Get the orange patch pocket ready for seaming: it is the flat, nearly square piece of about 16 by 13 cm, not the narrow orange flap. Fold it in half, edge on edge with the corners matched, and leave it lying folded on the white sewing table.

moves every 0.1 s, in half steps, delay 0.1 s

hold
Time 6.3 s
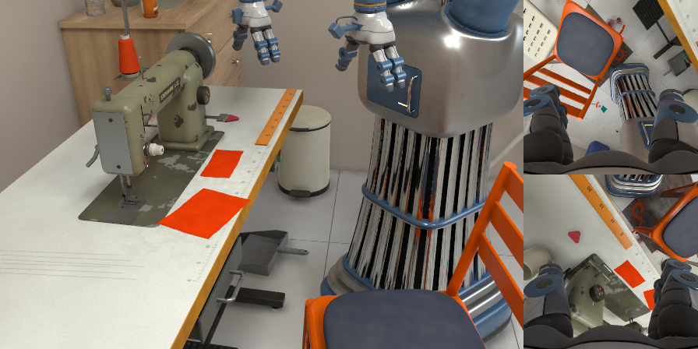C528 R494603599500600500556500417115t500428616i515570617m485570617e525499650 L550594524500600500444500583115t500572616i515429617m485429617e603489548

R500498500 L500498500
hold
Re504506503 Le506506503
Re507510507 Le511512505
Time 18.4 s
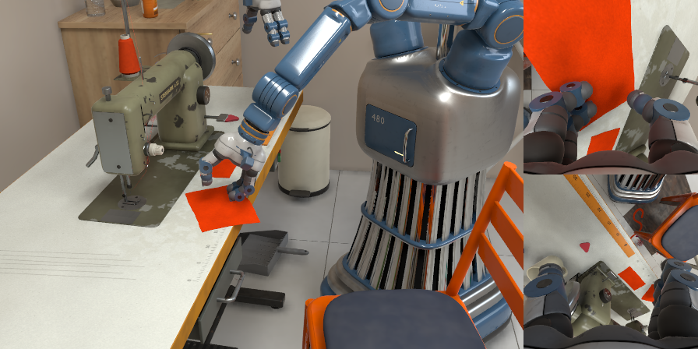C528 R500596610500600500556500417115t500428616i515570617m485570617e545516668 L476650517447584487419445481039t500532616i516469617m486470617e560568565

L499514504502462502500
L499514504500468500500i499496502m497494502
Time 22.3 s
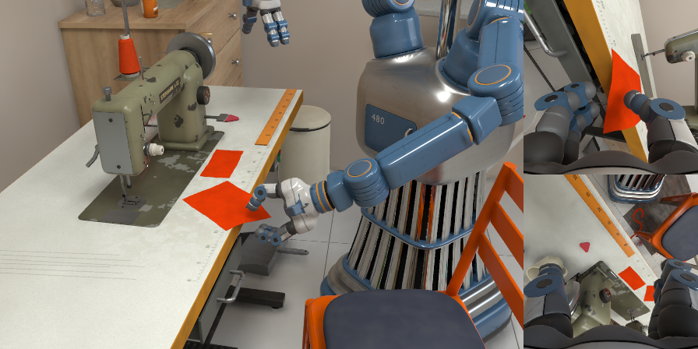C528 R500596610500600500556500417115t500428616i515570617m485570617e545516668 L494659496409539513468413538029t500526616i515474617m485475618e610606515

L473494510500500500500t500495500i500505500m500506499
L487488508t500495500i500505500m500507499
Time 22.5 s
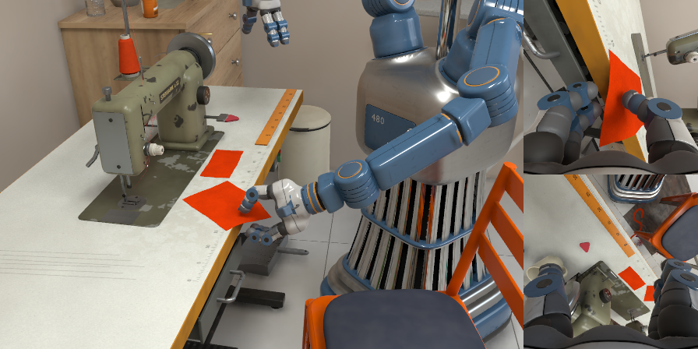C528 R500596610500600500556500417115t500428616i515570617m485570617e545516668 L491659497409539513468413538023t500524616i515477618m485479618e606606516

L496486502t500495500i500506500m500506500
L502490498t500495500i500506500m500505500
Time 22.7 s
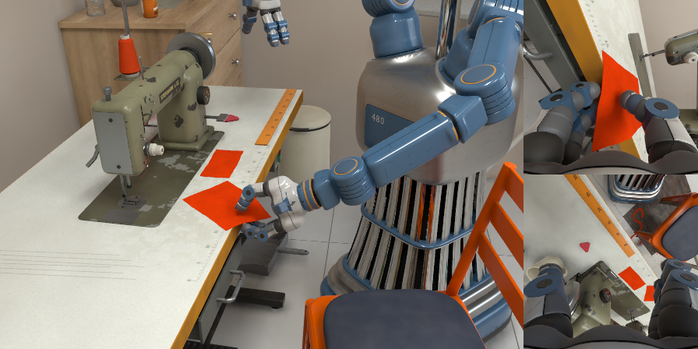C528 R500596610500600500556500417115t500428616i515570617m485570617e545516668 L491658497409539513468413538017t500521616i515480618m485482618e606605516

L504494498t500495500i500506500m500506500
L503496496t500495500i500506500m500507503
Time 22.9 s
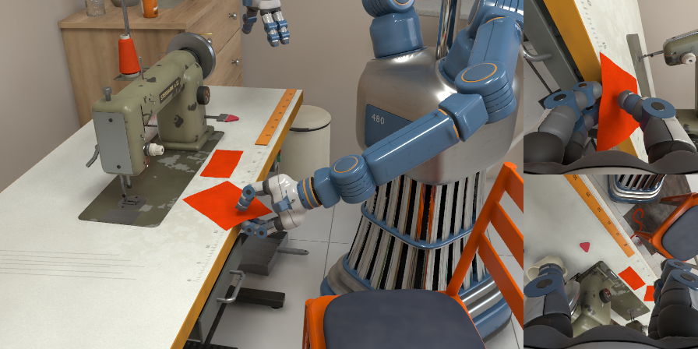C528 R500596610500600500556500417115t500428616i515570617m485570617e545516668 L491657497409539513468413538013t500519616i515482618m485484618e606605516

L503498496t500495500i500507503m500507502
L504498498t500494500i500508502m500508499
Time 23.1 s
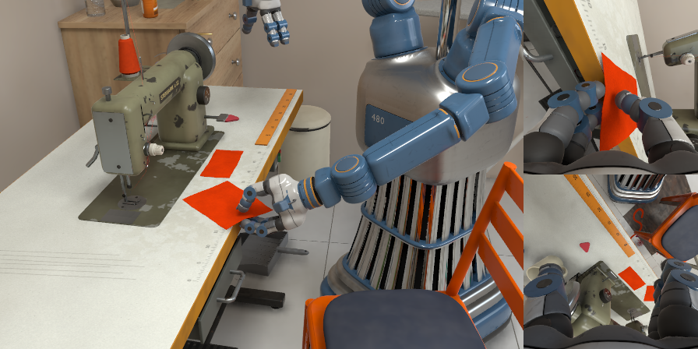C528 R500596610500600500556500417115t500428616i515570617m485570617e545516668 L491657497409539513468413538008t500516616i515485619m485486621e607605516

Lt500494500i500508499m500508497
Lt500494500i500508497
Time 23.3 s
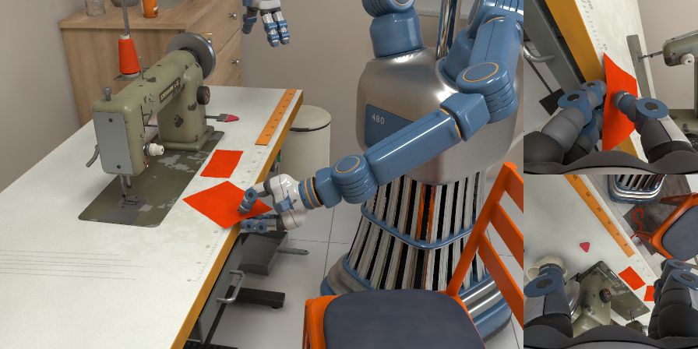C528 R500596610500600500556500417115t500428616i515570617m485570617e545516668 L491657496409539513468413538000t500512616i515489621m485491620e607604515

L500500500t500494500
Lt500494500
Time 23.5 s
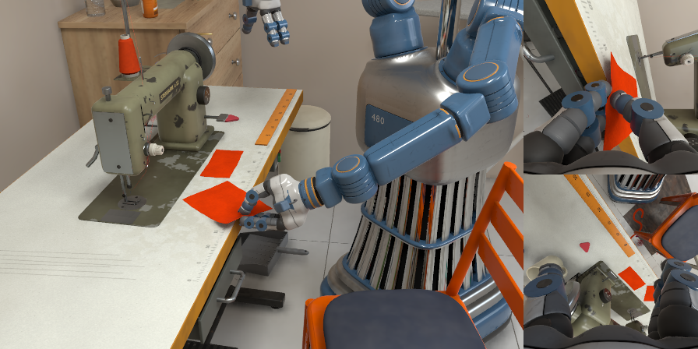C528 R500596610500600500556500417115t500428616i515570617m485570617e545516668 L491657496409539513468413538000t500510617i515492619m485493619e607604515

Lt500495499
hold
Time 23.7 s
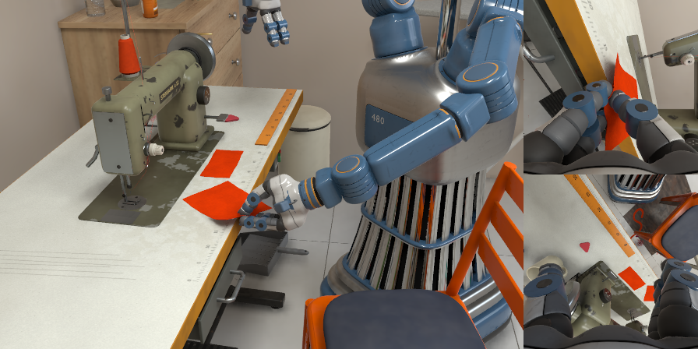C528 R500596610500600500556500417115t500428616i515570617m485570617e545516668 L491657496409539513468413538000t500508618i516492619m484492620e607605515

Lm501499500
L500496500t500496498i500499500m501500500
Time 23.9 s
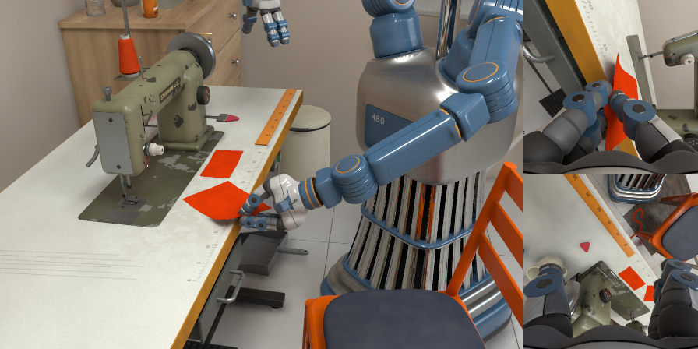C528 R500596610500600500556500417115t500428616i515570617m485570617e545516668 L491657496409539513468413538000t500507617i516492620m484492620e607605515

L498488502496502499500t500493496i500501499m501502499
L497480504491502495500i500502499m501503499
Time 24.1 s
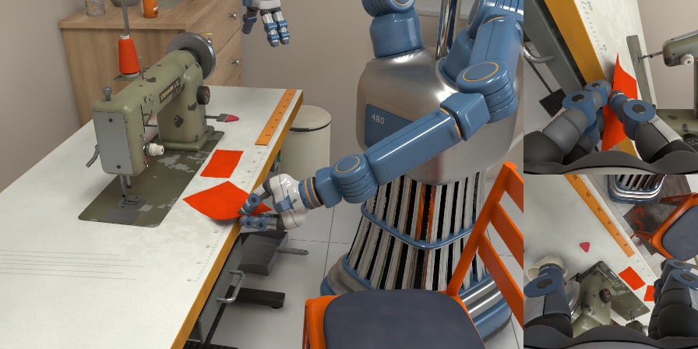C528 R500596610500600500556500417115t500428616i515570617m485570617e545516668 L491656496409540513468414540000t500506617i516491620m484491620e607603515

L495472509484500488500
L492468513480500482500
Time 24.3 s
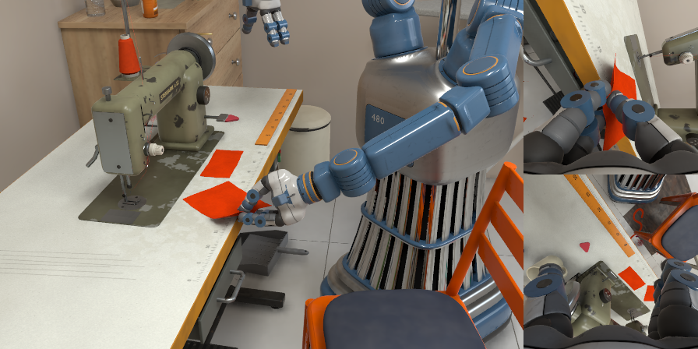C528 R500596610500600500556500417115t500428616i515570617m485570617e545516668 L491653497411544511464418545000t500505616i516491620m484491620e606597515

L490470515475500481500i499503499
L488472516473500479500
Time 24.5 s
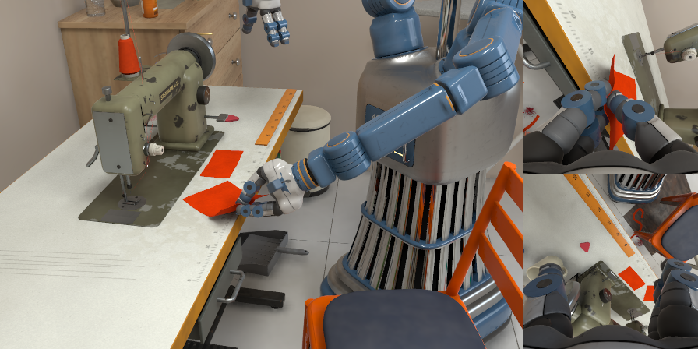C528 R500596610500600500556500417115t500428616i515570617m485570617e545516668 L489650499415552507459425552000t500505616i516491620m484491620e603588515

L490476515473500477500
L490478515473500477500
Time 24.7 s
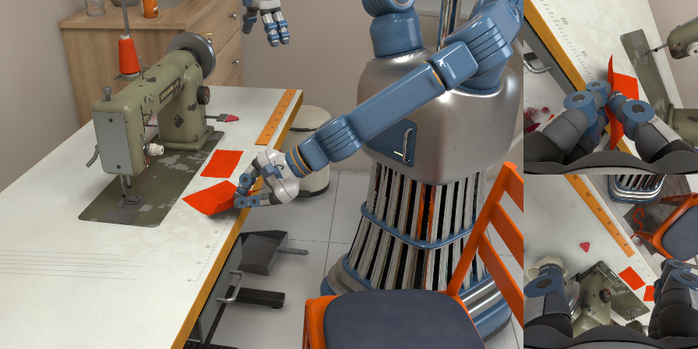C528 R500596610500600500556500417115t500428616i515570617m485570617e545516668 L488647500418557502454432558000t500505616i516491620m484491620e600582517

L488480516473500477500
L486484516473500477500
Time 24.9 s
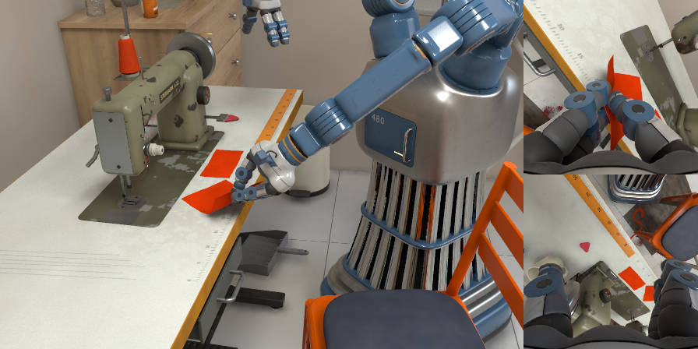C528 R500596610500600500556500417115t500428616i515570617m485570617e545516668 L487645502425565494448445566000t500505616i516491620m484491620e590568525

L486486518473500477500
L486488518473500477500
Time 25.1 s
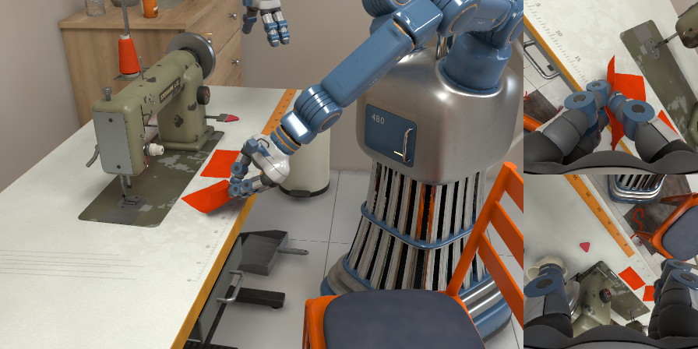C528 R500596610500600500556500417115t500428616i515570617m485570617e545516668 L485643504430571488444457571000t500505616i516491620m484491620e583561533

L486490518473500477500
L486492520473500477500
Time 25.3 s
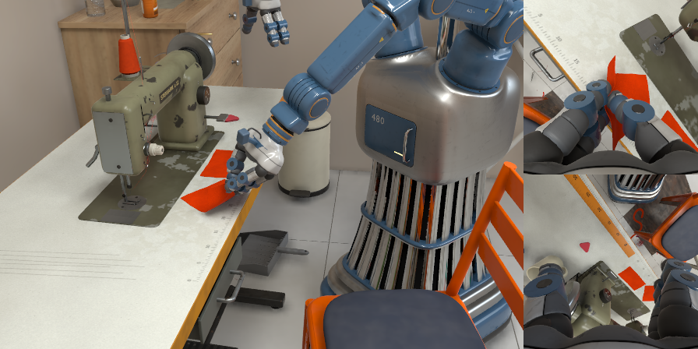C528 R500596610500600500556500417115t500428616i515570617m485570617e545516668 L483642506436575480441470575000t500505616i516491620m484491620e576557543

L487494522471500478500
L485496522471498478500
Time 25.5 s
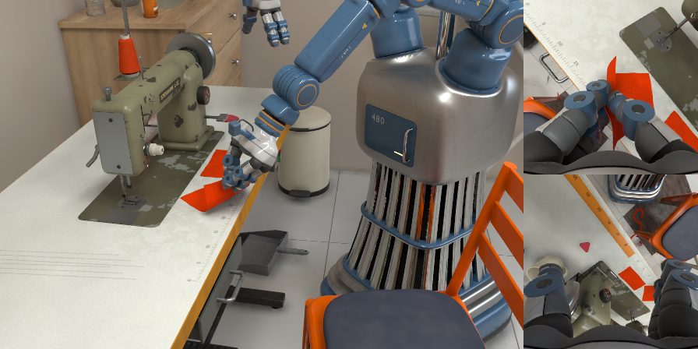C528 R500596610500600500556500417115t500428616i515570617m485570617e545516668 L482641508443577472439483577000t500505616i516491620m484491620e569556554

L483500522473498477500
L483504524473500477500
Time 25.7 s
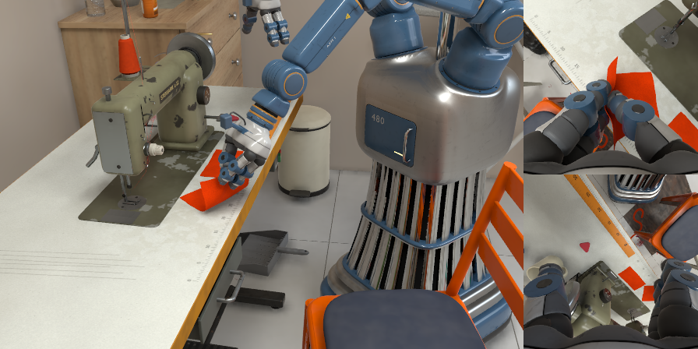C528 R500596610500600500556500417115t500428616i515570617m485570617e545516668 L480641511449578463438496578000t500505616i516491620m484491620e564557564

L483508524473500477500e462542578
L481510527473500477500e469550569
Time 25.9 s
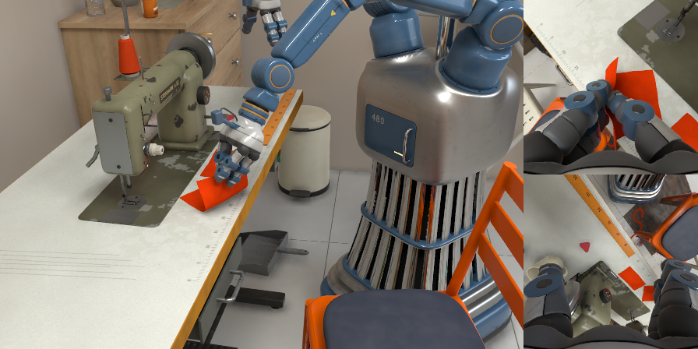C528 R500596610500600500556500417115t500428616i515570617m485570617e545516668 L478641513456578456438509578000t500505616i516491620m484491620e559562573

L481516525475500481500
L483518524480500484500
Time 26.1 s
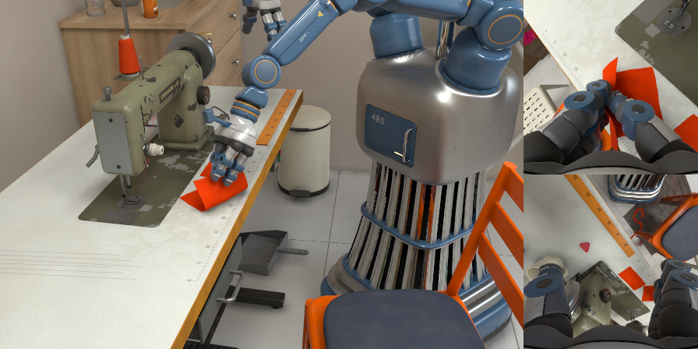C528 R500596610500600500556500417115t500428616i515570617m485570617e545516668 L475643516462576448439522576000t500505616i516491620m484491620e556568579

L486518520487500490500
L490514513491500495500
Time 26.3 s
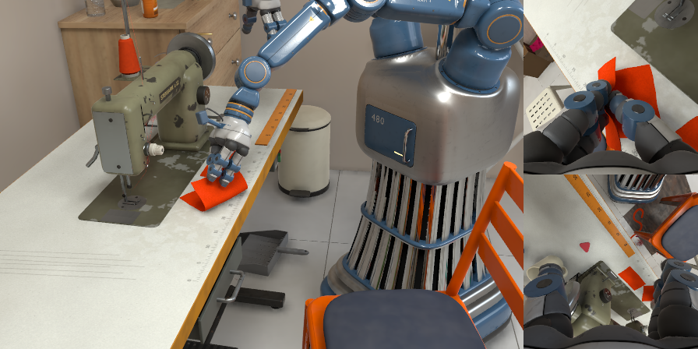C528 R500596610500600500556500417115t500428616i515570617m485570617e545516668 L474645519465575444440528575000t500505616i516491620m484491620e555573583

hold
L500502502498500498500
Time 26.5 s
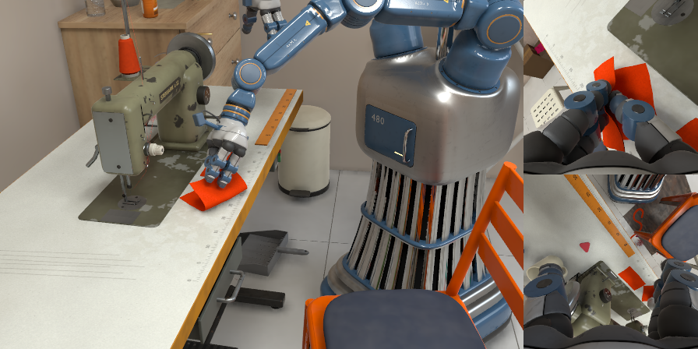C528 R500596610500600500556500417115t500428616i515570617m485570617e545516668 L473646519466574443441530575000t500505616i516491620m484491620e554575584

hold
hold
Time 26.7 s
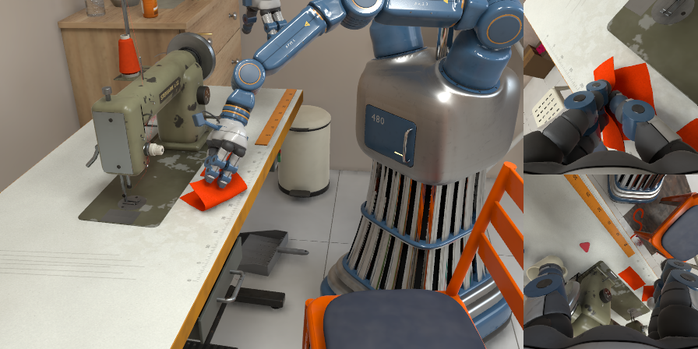C528 R500596610500600500556500417115t500428616i515570617m485570617e545516668 L473646519466574442441531574000t500505616i516491620m484491620e554575584

hold
L499502504
L493506509500498500500
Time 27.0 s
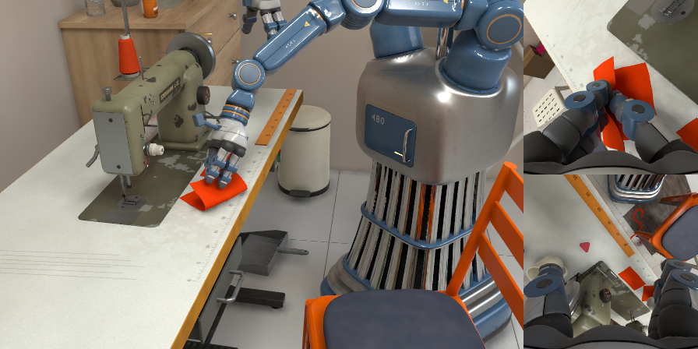C528 R500596610500600500556500417115t500428616i515570617m485570617e545516668 L473646520466574442441531574000t500505616i516491620m484491620e554575584

L488510516500496500500
L486512518500496502500
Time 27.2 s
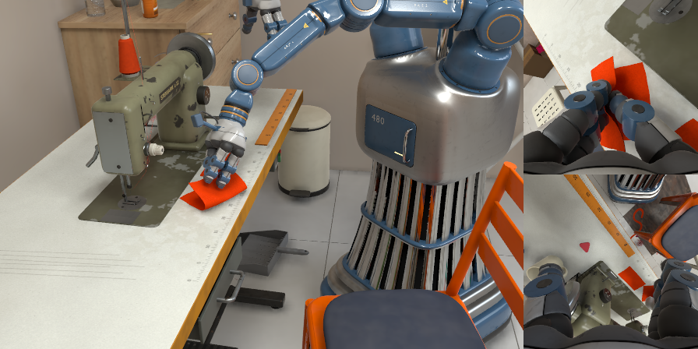C528 R500596610500600500556500417115t500428616i515570617m485570617e545516668 L471647521467574442440531573000t500505616i516491620m484491620e554578584

L486512518500496502500
L486512516500496500500
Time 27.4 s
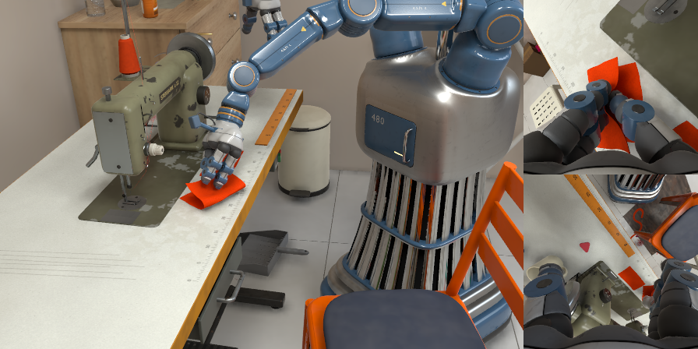C528 R500596610500600500556500417115t500428616i515570617m485570617e545516668 L470649523468574441438531573000t500505616i516491620m484491620e554581585

L490510513502496500500
L493506511
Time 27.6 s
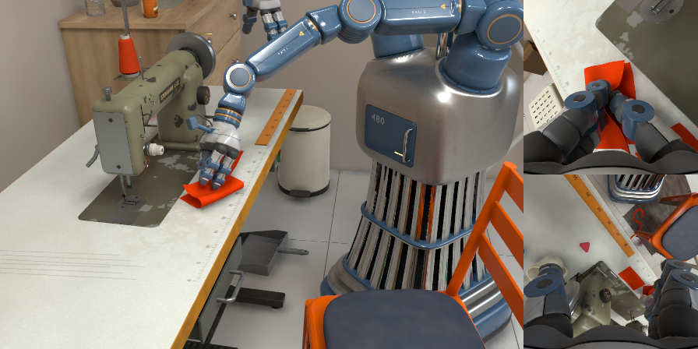C528 R500596610500600500556500417115t500428616i515570617m485570617e545516668 L468650525469575441437530572000t500505616i516491620m484491620e553584584

hold
L500500502
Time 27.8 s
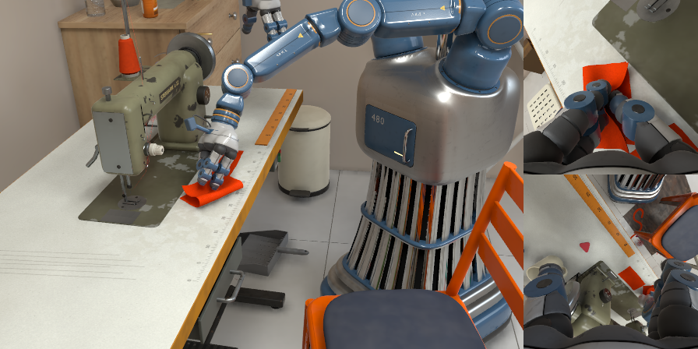C528 R500596610500600500556500417115t500428616i515570617m485570617e545516668 L468650526469575441437530572000t500505616i516491620m484491620e553585584

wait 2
Lt500498498i499500499m501501499
Lt500510502i499491501m501492501
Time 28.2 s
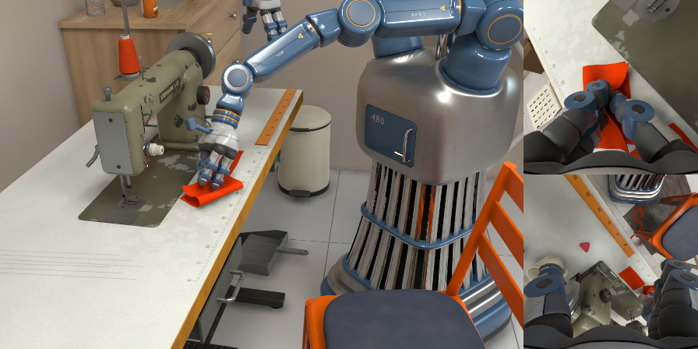C528 R500596610500600500556500417115t500428616i515570617m485570617e545516668 L468651526469575441437530572000t500505616i516491620m484491620e553585584

Lt500524501i499480499m501482499
Lt500526500i499477498m501480497
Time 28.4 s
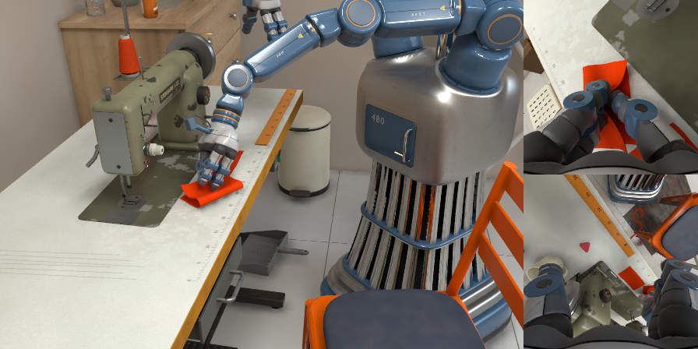C528 R500596610500600500556500417115t500428616i515570617m485570617e545516668 L468651526469575441437530572003t500513618i516487620m485487620e553585584

Lm500481498
Lt500513498i500486499m500485499
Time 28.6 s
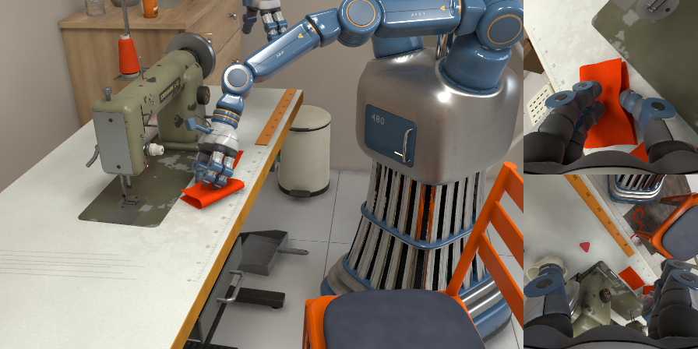C528 R500596610500600500556500417115t500428616i515570617m485570617e545516668 L468651526469575441437530572030t500528617i515475619m485476618e553585584

Li500492499m500491499
Li500496499
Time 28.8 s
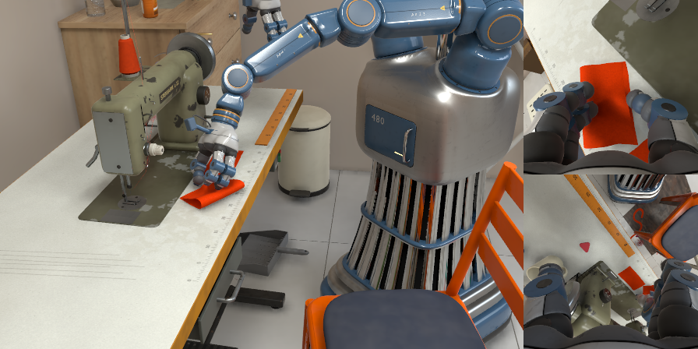C528 R500596610500600500556500417115t500428616i515570617m485570617e545516668 L468651526469575441437530572041t500533616i515469618m485469618e553585584

hold
hold
hold
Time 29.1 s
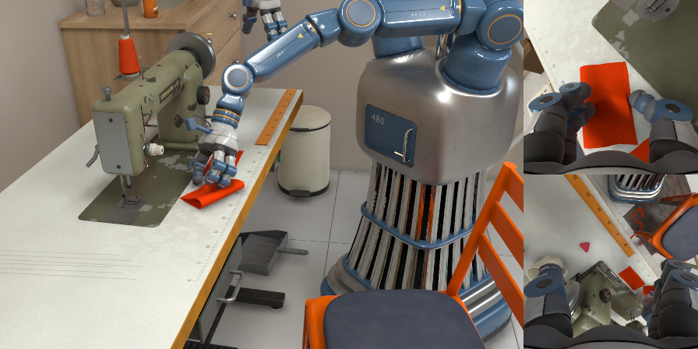C528 R500596610500600500556500417115t500428616i515570617m485570617e545516668 L468651526469575441437530572045t500535616i515467617m485467617e553585584

L498498502
L495496505
L495496507
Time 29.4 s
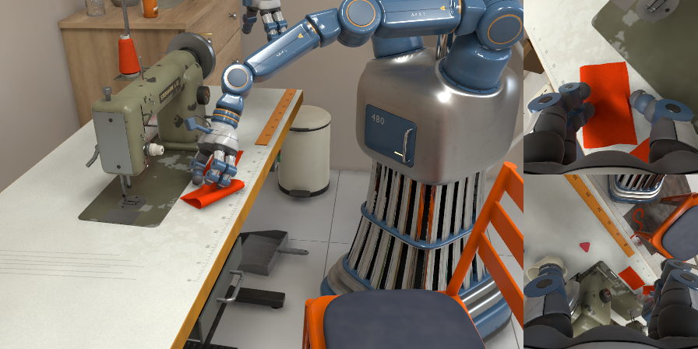C528 R500596610500600500556500417115t500428616i515570617m485570617e545516668 L468650526469575441437530572045t500535616i515467617m485467617e553586584

L497494506
L497492504
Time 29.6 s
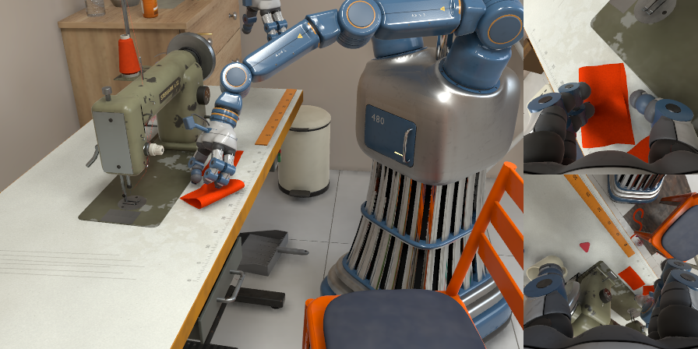C528 R500596610500600500556500417115t500428616i515570617m485570617e545516668 L467650527469575441437530572045t500535616i515467617m485467617e553586584

L499486504
L502480502
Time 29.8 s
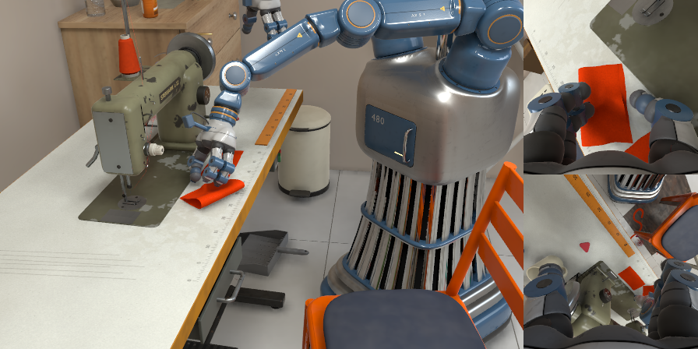C528 R500596610500600500556500417115t500428616i515570617m485570617e545516668 L467649527469575441437530572045t500535616i515467617m485467617e553586584

L504468501
L508458499
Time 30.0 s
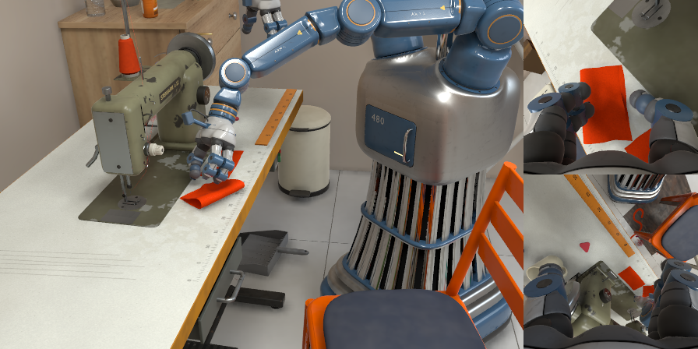C528 R500596610500600500556500417115t500428616i515570617m485570617e545516668 L467646527469575441437530572045t500535616i515467617m485467617e554582585

L520448497
L535438491
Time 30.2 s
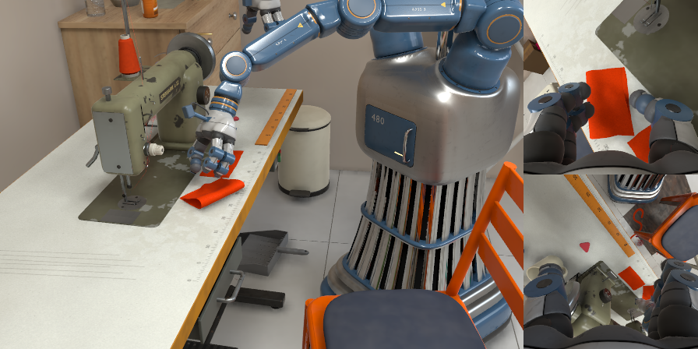C528 R500596610500600500556500417115t500428616i515570617m485570617e545516668 L468643527469575441437530572045t500535616i515467617m485467617e554579586

L551436487
L563442486
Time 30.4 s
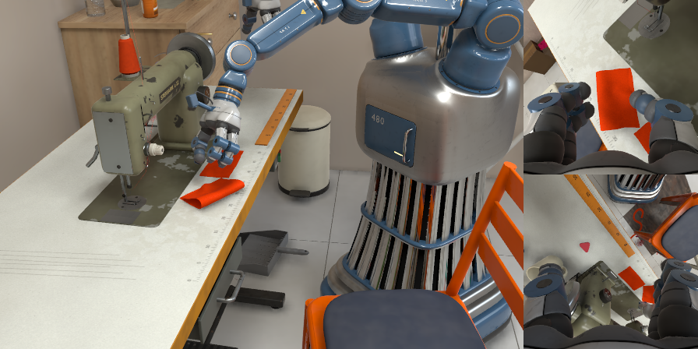C528 R500596610500600500556500417115t500428616i515570617m485570617e545516668 L473634526468575441437530572045t500535616i515467617m485467617e556565590

L566450483
L566458483
